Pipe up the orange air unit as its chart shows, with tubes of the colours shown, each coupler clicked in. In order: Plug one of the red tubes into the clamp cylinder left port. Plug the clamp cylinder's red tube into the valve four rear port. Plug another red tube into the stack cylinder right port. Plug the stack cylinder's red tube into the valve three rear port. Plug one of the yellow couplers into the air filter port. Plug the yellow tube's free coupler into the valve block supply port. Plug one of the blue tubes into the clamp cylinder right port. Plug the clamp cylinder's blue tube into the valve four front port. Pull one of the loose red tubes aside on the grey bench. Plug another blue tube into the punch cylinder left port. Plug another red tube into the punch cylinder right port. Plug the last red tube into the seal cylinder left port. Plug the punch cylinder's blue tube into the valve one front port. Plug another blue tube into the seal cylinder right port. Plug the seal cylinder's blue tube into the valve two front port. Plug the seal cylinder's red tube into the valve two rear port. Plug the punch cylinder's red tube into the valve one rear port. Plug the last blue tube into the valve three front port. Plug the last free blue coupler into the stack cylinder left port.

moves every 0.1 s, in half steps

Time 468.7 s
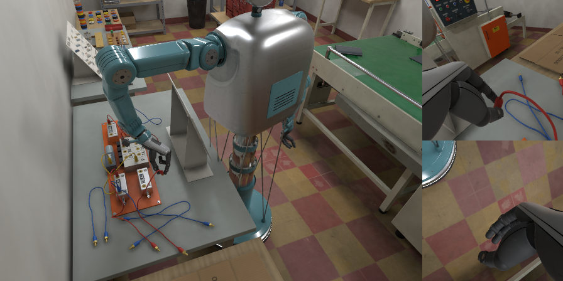C542 R625800570560570461463567564025t515527624i521567625m504567626e605681555 L447709434504590456400502495002t512466624i516442625m507455564e426601435

L443534535460502502500t500491497i502510497m500500499
L445542529461502503500t501489497i502511496
L447554523466502502500t502487496i502512495
L448560518472502502500t503486496i502513495
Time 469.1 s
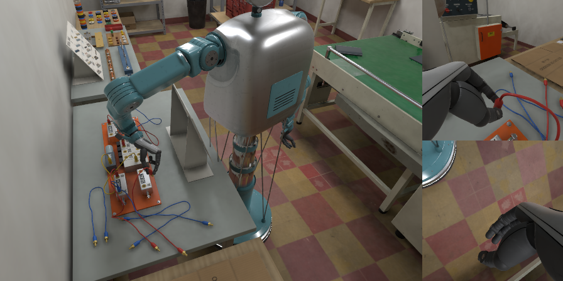C542 R625800570560570461463567564025t515527624i521567625m504567626e605681555 L435716439503575434400500495001t510466624i516443625m507455563e428627436

L457556512483502501500t504484495i502514495
L468544509
L482524503
L494508500
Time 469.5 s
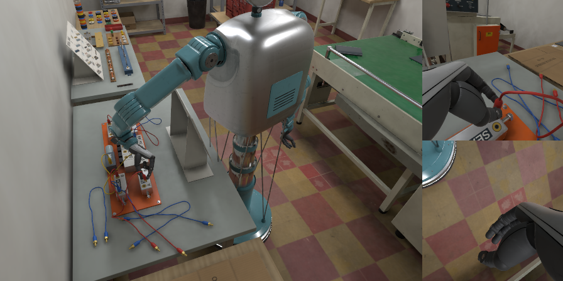C542 R625800570560570461463567564025t515527624i521567625m504567626e605681555 L429725441503570428400500496001t510465624i516443625m507455563e430641442

L500502500500502500500t504487496i502512495
Lt504492498i501508497
Lt504494498i501506498
hold
